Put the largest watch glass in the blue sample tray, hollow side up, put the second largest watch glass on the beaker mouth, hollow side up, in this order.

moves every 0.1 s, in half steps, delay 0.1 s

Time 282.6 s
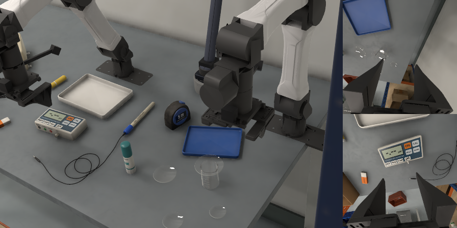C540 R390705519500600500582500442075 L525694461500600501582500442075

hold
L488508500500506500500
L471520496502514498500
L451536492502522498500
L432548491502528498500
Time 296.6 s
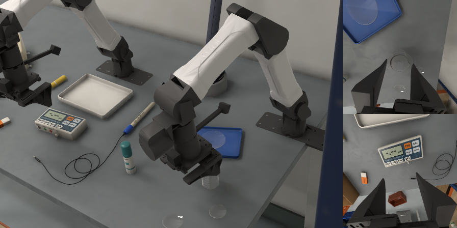C540 R390705519500600500582500442075 L503718459514599510557500418059

L500504500500500500512
hold
hold
hold
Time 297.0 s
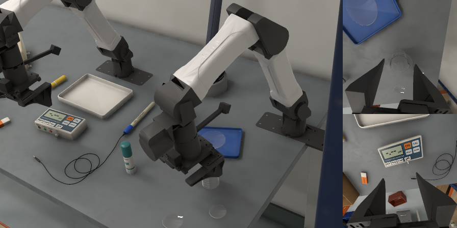C540 R390705519500600500582500442075 L503718459514598510557500418071

L496494499498500502500
L496478499497500504500
L498454500493500509500
L503432504492500513500
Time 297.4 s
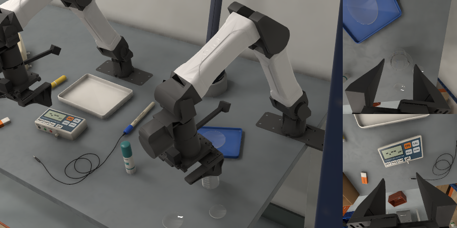C540 R390705519500600500582500442075 L503716459512599509557500418071

L513420510492500513500
L526422517492500513500
L529440518493500509500
L518468512
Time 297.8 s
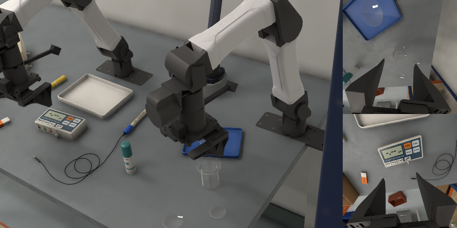C540 R390705519500600500582500442075 L506702460504600503557501418071

hold
hold
hold
hold
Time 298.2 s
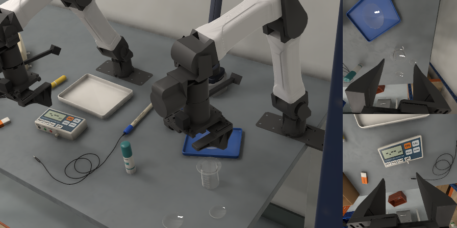C540 R390705519500600500582500442075 L507700461503600502557500418071

hold
hold
hold
hold
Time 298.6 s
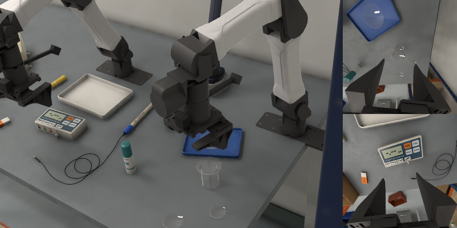C540 R390705519500600500582500442075 L507700461503600502557500418071

hold
hold
hold
hold
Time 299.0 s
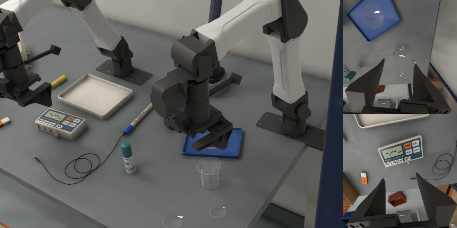C540 R390705519500600500582500442075 L507700461503600502557500418071

done
